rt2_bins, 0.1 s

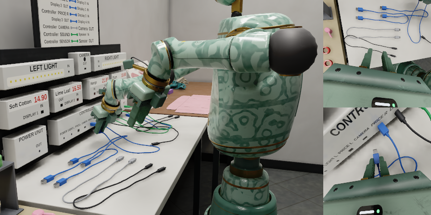R 587 -12 58, 44 -29 -85, -57 -82 -2, 15. L 362 351 202, 43 -26 -87, -50 -87 1, 28. Base. Camera 198 1179 425, 11 -97 -22, -99 -11 0

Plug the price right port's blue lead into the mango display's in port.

0 125 128 134 128 128 129 255 128 128 128 128 128 128 190 128 128 128
